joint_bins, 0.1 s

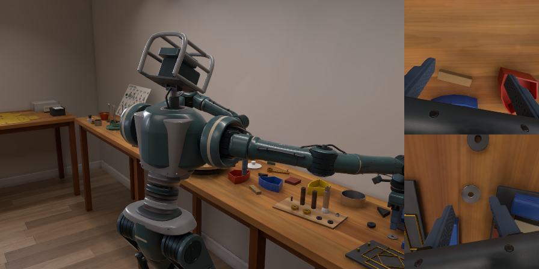R joints 73 76 -78 40 -88 83 -126, 371 -715 917, 1 1 -100, 100 0 1, 51. L joints 105 1 -105 97 104 -74 62, 362 -72 972, 0 1 -100, 49 87 1, 101. Torso joints 409. Base. Camera -958 -931 1530, 75 61 -25, 63 -78 0

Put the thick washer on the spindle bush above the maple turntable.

121 126 127 126 132 122 127 117 128 128 128 128 128 128 128 233 128 128 128 128
